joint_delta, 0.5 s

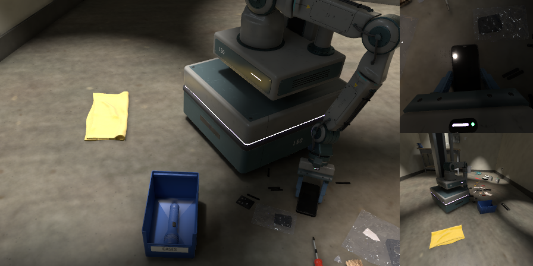R joints -109 86 -10 109 29 -28 -139, 89 392 15, 32 28 -90, 66 -75 0, 66. Torso joints 20. Camera 887 943 1000, -41 -65 -63, -86 51 3

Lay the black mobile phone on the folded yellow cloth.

R498483497517499503501490
